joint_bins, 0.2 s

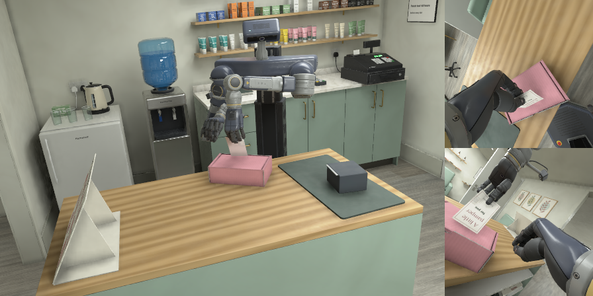R joints 102 23 -132 141 -33 -58 42, 435 -144 994, 71 1 -70, 70 1 71, 0, tips 14 42 123, 22 51 126, 4 49 125, -13 51 122, -28 53 109. L joints 5 105 -88 60 91 -94 59, 533 -14 1034, -42 -1 -91, -90 -7 42, 0, tips 15 -40 125, 21 -50 126, 4 -52 123, -13 -47 122, -28 -49 109. Torso joints 530. Base. Camera 1919 463 1555, -87 -34 -35, -33 94 -8

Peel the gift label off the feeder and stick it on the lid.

128 128 128 128 128 128 128 1 128 129 128 128 128 128 128 128 128 128 128 128 128 128 128 127 122 125 128 123 132 130 0 128 128 128 128 128 128 128 128 128 128 128 128 128 128 128 128 128 128 128
